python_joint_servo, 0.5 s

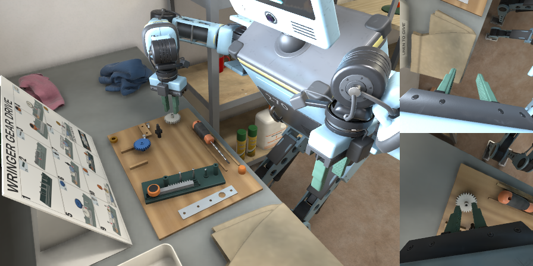R joints 133 66 -87 134 99 -95 37, 385 -272 864, 0 0 -100, -51 86 0, 25. L joints 148 66 -73 123 121 -115 -25, 364 310 1027, 0 0 -100, -100 0 0, 48. Torso joints 282. Base. Camera 766 515 1466, -41 -66 -64, -83 56 -4
right.servo_j([2.315, 1.156, -1.523, 2.339, 1.732, -1.656, 0.654])
right.gripper.move(0.025)
left.servo_j([2.585, 1.161, -1.272, 2.144, 2.119, -2.015, -0.431])
left.gripper.move(0.048)
torso.move(0.282)
base.move(0.000, 0.000, 0.000)

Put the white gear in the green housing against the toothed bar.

right.servo_j([2.307, 1.158, -1.528, 2.340, 1.722, -1.648, 0.647])
